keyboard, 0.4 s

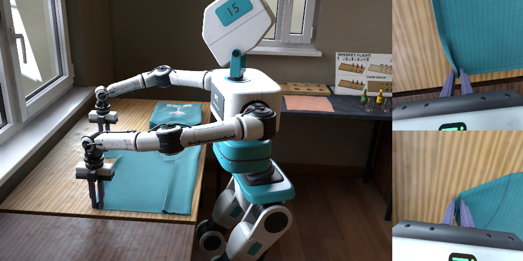R -430 857 1809, 0 100 -1, 100 0 -9, 16. L -350 856 1282, -1 100 0, 100 1 -9, 16. Base. Camera 1651, 1 39 92, 100 -2 0

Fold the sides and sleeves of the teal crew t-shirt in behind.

R> d4 f1 s1 x10 L> d4 s1 x10
